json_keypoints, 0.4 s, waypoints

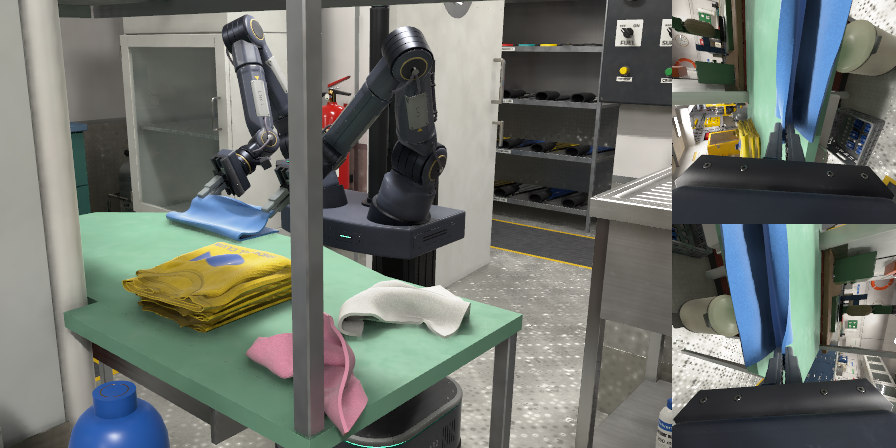R 474 -133 908, 89 1 -46, 46 0 89, 3. L 473 91 908, 89 0 -46, -46 0 -89, 4. Base. Camera 1480 1181 1267, -72 -64 -26, -66 75 0
{"right": {"points": [367.2, -134.4, 963.2, 468.7, -133.2, 898.1, 479.2, -133.3, 918.5]}, "left": {"points": [366.0, 90.5, 963.3, 466.9, 91.0, 897.2, 478.1, 91.0, 918.8]}, "base": [0.0, 0.0, 0.000]}

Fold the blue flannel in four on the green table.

{"right": {"points": [345.9, -133.4, 934.2, 454.1, -133.8, 881.2, 461.4, -133.9, 899.9]}, "left": {"points": [346.4, 91.8, 934.1, 454.8, 91.3, 881.8, 462.0, 91.2, 900.5]}, "base": [-0.1, -0.2, 0.000]}
